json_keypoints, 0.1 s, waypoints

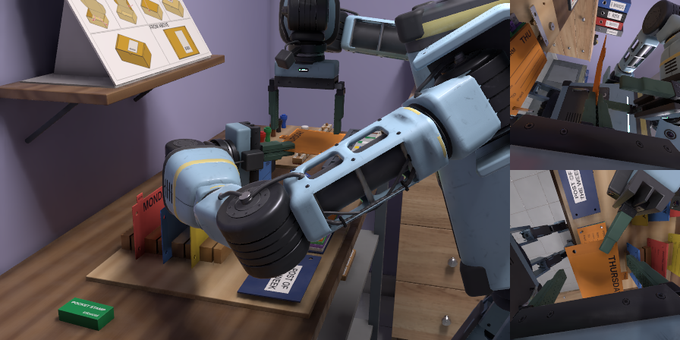R 336 9 1090, 0 0 -100, 100 1 0, 110. L 365 35 1048, -65 -76 -2, -4 0 100, 1. Base. Camera 73 1080 1357, 31 -90 -31, -95 -32 0
{"right": {"points": [336.1, 9.5, 1210.1, 271.1, 9.1, 1090.1, 401.1, 9.8, 1090.1]}, "left": {"points": [443.1, 125.8, 1050.6, 364.3, 35.1, 1058.5, 365.1, 35.1, 1037.1]}, "base": [0.0, 0.0, 0.000]}

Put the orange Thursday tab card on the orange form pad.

{"right": {"points": [335.7, 8.5, 1210.3, 270.7, 8.5, 1090.3, 400.7, 9.4, 1090.3]}, "left": {"points": [441.5, 119.8, 1048.8, 363.1, 29.0, 1058.6, 363.3, 28.9, 1038.6]}, "base": [-0.3, -0.3, 0.000]}
